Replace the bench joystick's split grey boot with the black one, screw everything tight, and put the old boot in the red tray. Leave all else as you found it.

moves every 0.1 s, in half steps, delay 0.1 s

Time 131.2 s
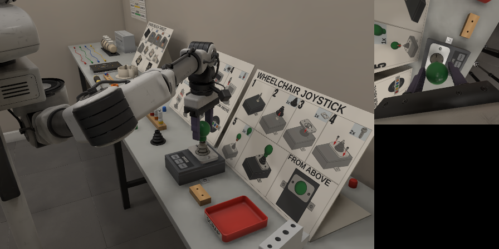C526 R506611456500600500436500423055e462558377

R499500501500620500500e503506500
R500500500499620501500e503504500
R500500500499620501500
R500502500500622500500e500500500
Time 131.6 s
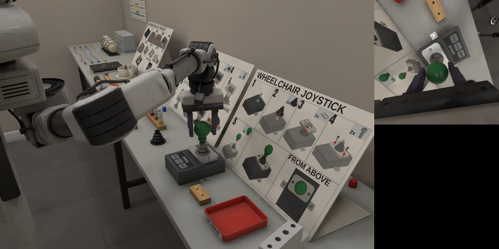C526 R506610456500600500400500496055e463558377

R500500500499622499500
R500500500500620500500e503508500
R500498500499620501500
R500500500501620501500e504514498
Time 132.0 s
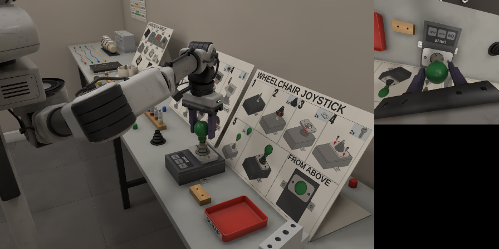C526 R506610456501600500430501571055e462557377

R500500500500620500500
R500502500500620500500e503510497
R500500500499620501500
R500500500499620501500e504508498
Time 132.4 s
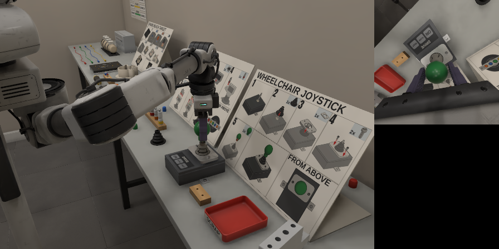C526 R506610456500600500506500600055e462558377

R500498500500620500500e500500500
R500500500500620500500e499502499
R500500500500622500500e497498500
R500500500499622501500
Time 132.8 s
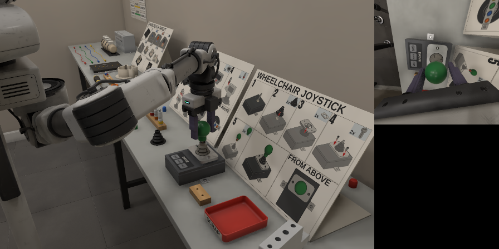C526 R506610456500600500578500563055e462558377

R500500500500620500500
R500500500500594500500e492480503
R500500500500550500500
R500500500500516500500
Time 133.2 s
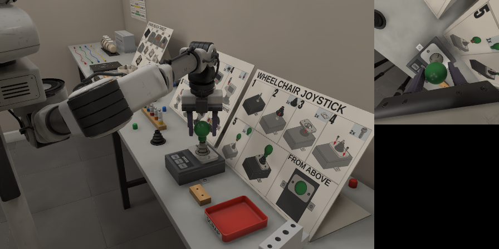C526 R506610456500600500599500489055e461555378

hold
R500500500500500500460
R500500500500498500460
R500500500500498500460
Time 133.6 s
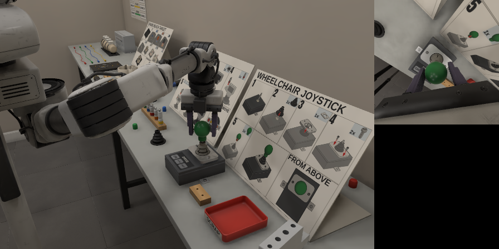C526 R506610456500600500598500482055e461555378

hold
R503500500500500500490
R503500500500500500490
R501500499500476500490
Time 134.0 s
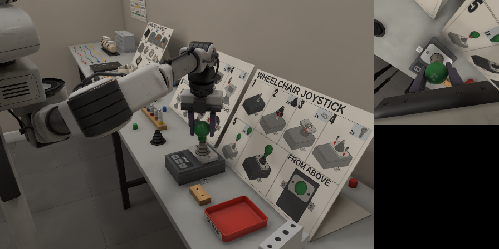C526 R506610457500600500599500483046e461555378

R501500499500432500500
R501500499500396500500
R503500500500380500500e518544495
R503500500501378499500
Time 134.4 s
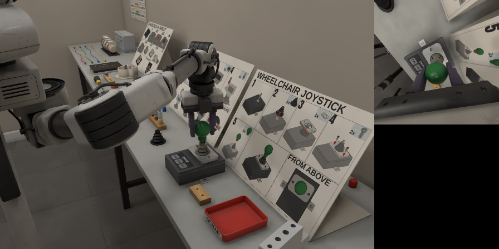C526 R506610457500600500595500532046e463560377

R503500500501378499500e514536499
R503500500501380499500
R503500500501380499500e504514498
R503500500503378500500e500502500
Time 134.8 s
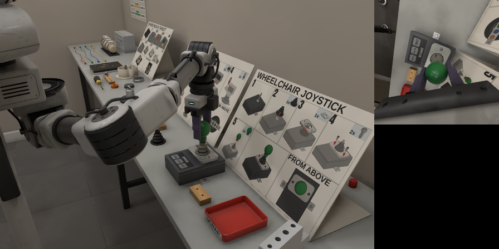C526 R506610457500600499540501592046e466568377

R503500500503378500500e497498497
R503500500503378500500e497498497
R503500500503380500500e501510499
R503500500503380500500e499502499
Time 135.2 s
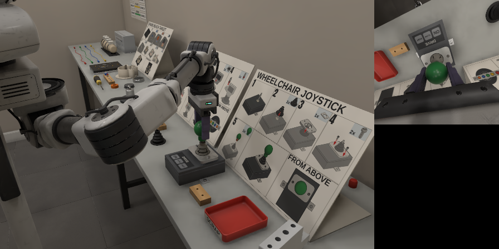C526 R506610456500600499459501591046e466567377

R503500500503378500500e499502499
R503500500504378501500e497498497
R503500500503378503500e499500499
R503500500503380503500e503510500
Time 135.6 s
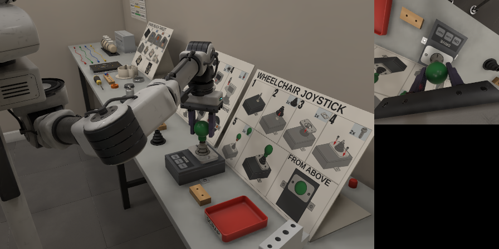C526 R506610456501600499405501530046e466567377

R503500500501380501500e500502500
R503500500500378503500e503500503
R503500500500378503500e501498501
R501500499500380503500e501500501
